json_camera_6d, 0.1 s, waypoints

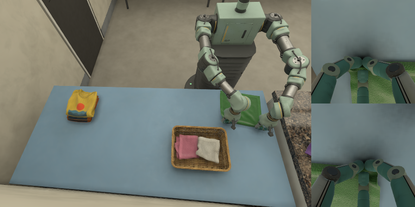R 460 116 1072, 7 50 87, -76 -54 37, 4, tips 0 -7 147, 9 6 147, -10 7 146. L 650 149 1040, 6 50 87, -95 29 -10, 3, tips 0 7 147, 7 -6 147, -10 -6 145. Base. Camera 1835, -7 -49 -87
{"right": {"position": [0.460, 0.116, 1.072], "rotation": [-0.647, 0.683, -0.339, -0.759, -0.536, 0.369], "gripper": 0.004, "thumb": [0.000, -0.007, 0.147], "index": [0.009, 0.006, 0.147], "middle": [-0.010, 0.007, 0.146]}, "left": {"position": [0.650, 0.149, 1.040], "rotation": [0.296, 0.818, -0.492, -0.953, 0.287, -0.096], "gripper": 0.003, "thumb": [0.000, 0.007, 0.147], "index": [0.007, -0.006, 0.147], "middle": [-0.010, -0.006, 0.145]}, "base": [0.000, 0.000, 0.000]}

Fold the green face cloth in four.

{"right": {"position": [0.459, 0.116, 1.055], "rotation": [-0.646, 0.683, -0.340, -0.760, -0.537, 0.367], "gripper": 0.043, "thumb": [0.000, 0.026, 0.122], "index": [-0.029, -0.017, 0.109], "middle": [0.025, -0.015, 0.112]}, "left": {"position": [0.649, 0.150, 1.022], "rotation": [0.304, 0.818, -0.488, -0.950, 0.297, -0.095], "gripper": 0.043, "thumb": [0.000, -0.025, 0.122], "index": [-0.030, 0.017, 0.108], "middle": [0.024, 0.014, 0.113]}, "base": [0.000, 0.000, 0.000]}
